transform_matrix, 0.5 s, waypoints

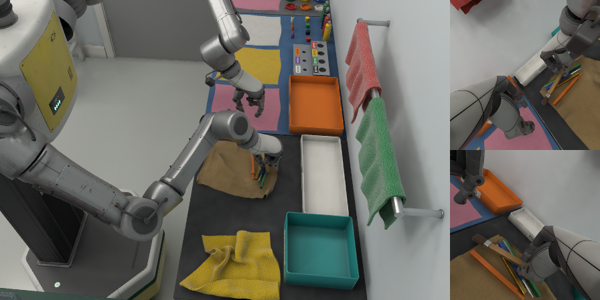R 674 26 34, 2 0 -100, 98 19 2, 0, tips 17 39 134, 17 62 135, 7 48 69, -11 45 61. L 612 185 93, 2 -1 -100, -98 19 -2, 19, tips 15 -26 134, 17 -75 136, 7 -47 80, -11 -43 71. Base. Camera 608 -766 1036, -5 64 -77, 100 7 0
right matrix: -0.193 0.981 0.023 0.674 0.981 0.193 -0.001 0.026 -0.005 0.023 -1.000 0.034; gripper: 0.000; thumb: 0.017 0.039 0.134; index: 0.017 0.062 0.135; middle: 0.007 0.048 0.069; ring: -0.011 0.045 0.061
left matrix: -0.192 -0.981 0.020 0.612 -0.981 0.192 -0.009 0.185 0.005 -0.021 -1.000 0.093; gripper: 0.019; thumb: 0.015 -0.026 0.134; index: 0.017 -0.075 0.136; middle: 0.007 -0.047 0.080; ring: -0.011 -0.043 0.071
base: 0.000 0.000 0.000

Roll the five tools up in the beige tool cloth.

right matrix: -0.161 0.987 0.023 0.666 0.987 0.161 0.020 0.018 0.016 0.025 -1.000 0.050; thumb: 0.019 0.059 0.127; index: 0.021 0.041 0.126; middle: 0.007 0.048 0.068; ring: -0.011 0.047 0.060
left index: 0.017 -0.076 0.136; ring: -0.011 -0.044 0.071
